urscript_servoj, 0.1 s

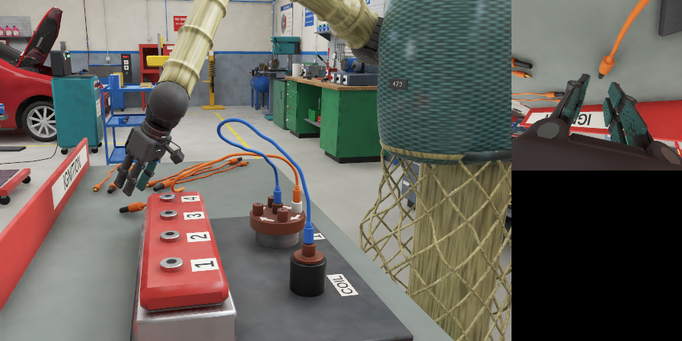R joints 119 0 17 86 -72 -46 -57, 889 -179 83, 28 -44 -85, 84 54 0, 34. Torso joints 730. Base. Camera 1171 863 384, -50 -83 -25, -86 52 0
servoj([2.0838, 0.0079, 0.2970, 1.5043, -1.2635, -0.7998, -1.0028])
rq_move(177)
set_torso([0.730])
set_base([0.000, 0.000, 0.0000])

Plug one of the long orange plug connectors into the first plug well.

servoj([2.0558, 0.0001, 0.2973, 1.4956, -1.2680, -0.7753, -1.0010])
rq_move(183)
set_base([0.000, 0.000, -0.0002])
